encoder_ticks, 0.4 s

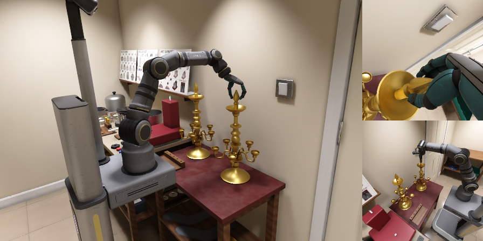R joints -23 25 -25 69 -22 68 63, 576 -36 439, 0 0 -100, 55 -83 0, 30, tips 12 18 104, 20 61 105, 5 61 105. Torso joints 583. Base. Camera -271 -860 704, 51 80 -31, 83 -55 -6
1792,2338,1768,2833,1797,2826,2764,30,12,18,104,20,61,105,5,61,105,583,0,0,2048

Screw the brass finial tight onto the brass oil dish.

2024,2216,1936,2978,2116,2581,1986,33,12,17,104,20,63,105,5,62,105,583,0,0,2048
